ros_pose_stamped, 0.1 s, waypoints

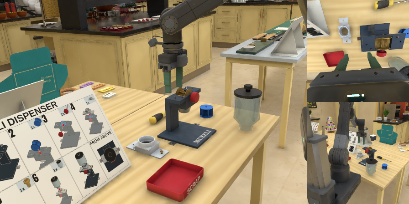R 590 61 994, 1 0 -100, -26 -96 0, 59. Base. Camera 281 1008 1325, 35 -86 -36, -93 -36 -6
pose: {position: {x: 0.5897, y: 0.0612, z: 0.9936}, orientation: {x: -0.991, y: 0.134, z: -0.005, w: 0.000}}
gripper: {position: 0.0591}
base: {forward: 0.0000, left: 0.0000, turn_left: 0.000}

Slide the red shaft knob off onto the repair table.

pose: {position: {x: 0.5458, y: -0.0078, z: 0.9920}, orientation: {x: -0.991, y: 0.131, z: -0.002, w: 0.000}}
base: {forward: 0.0003, left: 0.0006, turn_left: 0.000}
